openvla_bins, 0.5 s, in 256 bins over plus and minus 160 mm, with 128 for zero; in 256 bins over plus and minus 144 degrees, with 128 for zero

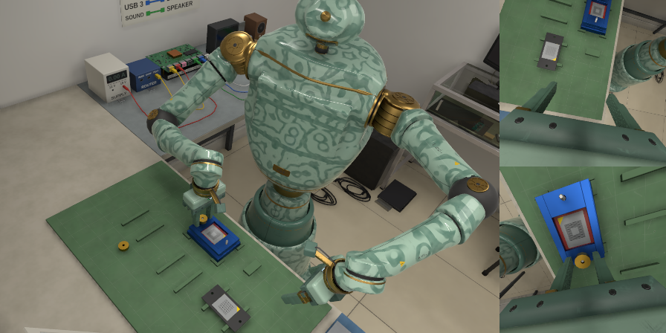R -134 146 1113, -13 72 68, -72 40 -57, 37. L 119 272 904, -47 36 81, 68 -44 59, 93. Base. Camera 935, 13 -73 -68

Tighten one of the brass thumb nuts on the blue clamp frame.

128 128 128 124 152 151 0 128 128 128 128 128 128 216 128 128 128
